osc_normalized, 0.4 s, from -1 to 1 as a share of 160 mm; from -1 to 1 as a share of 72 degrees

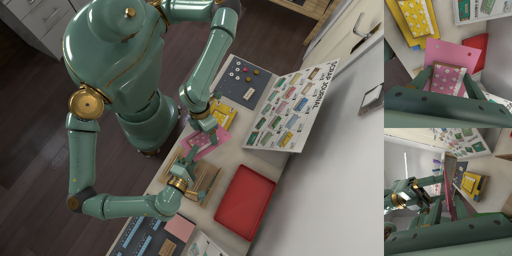R 516 -177 195, -2 98 -21, 38 -19 -91, 30. L 522 -103 191, 38 -19 -90, 81 -41 43, 75. Base. Camera 577 -313 920, -16 27 -95, 87 50 0

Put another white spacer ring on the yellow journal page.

[0.009, -0.237, 0.050, 0.001, -0.003, 0.003, 0.45, -0.009, 0.271, -0.097, 0.008, 0.029, 0.034, -0.20, 0.000, 0.000, 0.000]
